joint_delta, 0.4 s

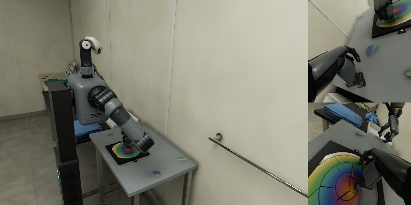R joints 29 42 -79 117 41 -45 3, 314 40 20, -13 -1 -99, 18 98 -4, 22, tips 16 20 108, 26 71 109, 6 45 63, -14 43 57. L joints 65 88 -113 118 104 -5 -38, 423 299 48, 1 0 -100, -57 82 0, 19, tips 17 -22 107, 26 -71 109, 6 -44 75, -13 -40 66. Torso joints 805. Base. Camera -241 -1179 854, 51 79 -34, 85 -53 4

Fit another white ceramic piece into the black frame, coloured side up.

R506493495491508503489485t504520493i499482491m500500500r500500500 L500500501500500500500501t500500500i500500500m500500500r500500500
